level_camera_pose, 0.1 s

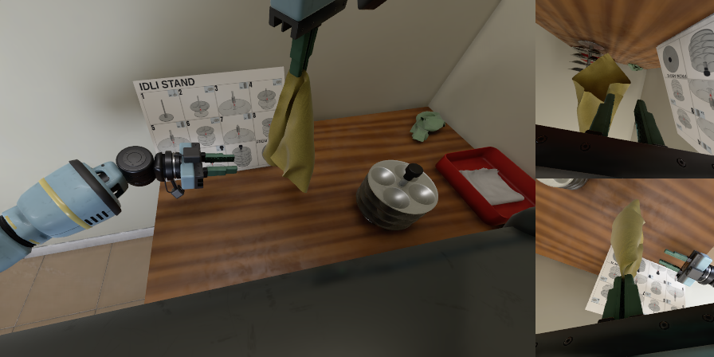R 52 170 361, -5 98 18, -68 10 -72, 2. L -95 413 354, 93 26 26, -27 -1 96, 30. Base. Camera 563, 0 80 60, 100 0 0
R513543340495598518432510428002 L476603338593526526473499596030 B500500500

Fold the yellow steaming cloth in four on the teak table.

R513543339496598517437511423005
